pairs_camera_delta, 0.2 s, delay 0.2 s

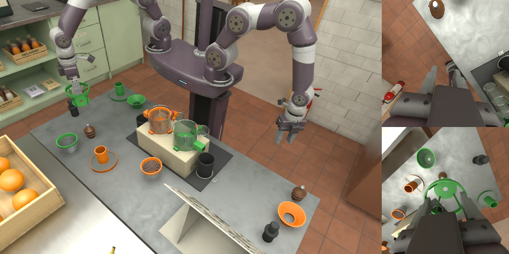R -495 -169 1055, -5 73 68, -45 -63 64, 71. L 382 53 1000, -4 73 68, -100 3 -9, 42. Base. Camera 903, 4 -73 -68

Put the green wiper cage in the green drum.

R: position x=+95 y=+11 z=-31 rotation rx=-0.6 ry=+9.9 rz=+8.3 grip=+7 | L: position x=+0 y=+0 z=+0
